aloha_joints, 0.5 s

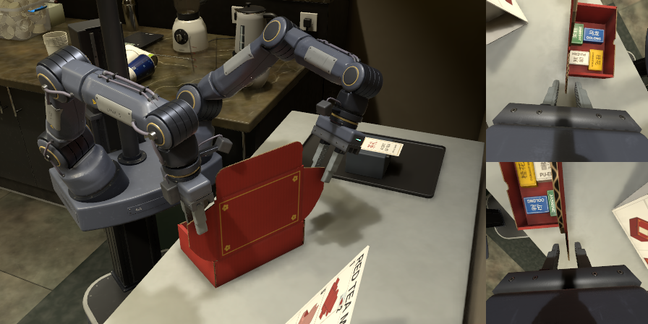R joints -18 43 -6 55 -9 85 -75, 584 -110 196, 0 12 -99, 100 -1 0, 30. L joints 17 42 26 55 -10 86 -87, 587 213 187, -1 -47 -88, -100 2 0, 31. Torso joints 448. Base. Camera 1287 -464 796, -71 48 -51, 57 82 -3
[0.288, 0.731, 0.459, 0.963, -0.166, 1.499, -1.511, 0.28, -0.317, 0.757, -0.108, 0.962, -0.150, 1.477, -1.311, 0.27, 0.448, 0.000, 0.000, 0.000]

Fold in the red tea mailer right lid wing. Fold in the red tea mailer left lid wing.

[0.288, 0.731, 0.459, 0.966, -0.166, 1.497, -1.510, 0.00, -0.317, 0.759, -0.109, 0.957, -0.149, 1.482, -1.311, 0.00, 0.448, 0.000, 0.000, 0.000]
